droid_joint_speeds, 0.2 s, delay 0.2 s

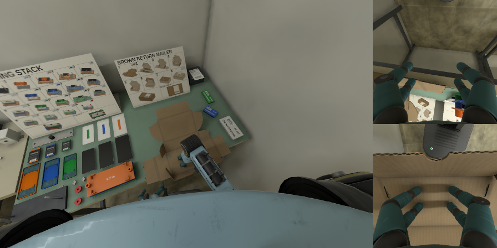R joints -11 -7 -28 98 -11 -91 -77, 312 -50 867, 0 0 -100, -22 98 0, 49, tips 18 -33 131, 19 33 131, -19 32 131, -19 -32 131. L joints -22 42 -67 113 -46 -63 19, 187 142 848, 58 0 -81, -23 96 -17, 81, tips 18 49 131, 19 -49 131, -19 -48 131, -19 48 132. Torso joints 893. Base. Head -7 59. Camera 116 -6 1578, 51 -6 -86, -12 -99 0

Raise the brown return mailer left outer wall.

[0.00, 0.00, 0.00, 0.00, 0.00, 0.00, 0.00, 0.51, 0.000, 0.000, 0.000, 0.000, 0.000, 0.000, 0.000, 0.000, 0.000, 0.000, 0.000, 0.000, 0.06, 0.10, 0.08, 0.27, 0.24, -0.06, -0.24, 0.27, 0.000, 0.000, 0.000, 0.000, 0.000, 0.000, 0.000, 0.000, 0.000, 0.000, 0.000, 0.000, 0.000, 0.000, 0.000, 0.00, 0.00, 0.00]
